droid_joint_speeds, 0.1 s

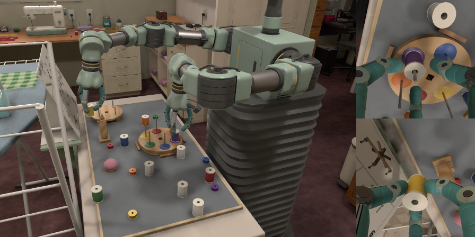R joints 98 10 -98 43 -114 99 57, 696 -123 146, 15 2 -99, -57 82 -8, 25, tips 0 -20 146, 18 11 146, -18 11 146. L joints 95 20 -97 120 -124 100 124, 403 30 90, 8 -1 -100, 58 81 3, 42, tips 0 30 147, 25 -13 147, -25 -14 146. Torso joints 368. Base. Camera 723 910 638, -31 -82 -48, -94 34 2

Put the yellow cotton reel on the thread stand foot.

[0.18, 0.34, 0.10, 1.36, -0.13, 0.10, 1.04, 0.92, 0.000, 0.000, 0.000, 0.000, 0.000, 0.000, 0.000, 0.000, 0.000, 0.14, 0.50, 0.08, 0.30, 0.19, 0.10, -0.14, 0.64, 0.000, 0.000, 0.000, 0.000, 0.000, 0.000, 0.000, 0.000, 0.000, 0.000, 0.000, 0.000, 0.00]
